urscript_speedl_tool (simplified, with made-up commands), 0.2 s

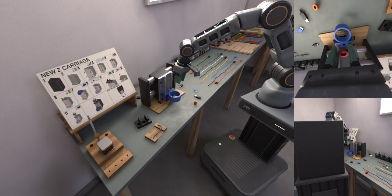R 157 429 722, -12 99 10, -69 -1 -72, 28. Base. Camera 637, -5 61 79, 100 8 0

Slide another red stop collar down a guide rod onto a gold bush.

speedl(in_tool([-0.177, -0.080, -0.093, 0.06, 0.01, 0.04]), a=5)
rq_move(186)
set_base([0.000, 0.000, 0.00])
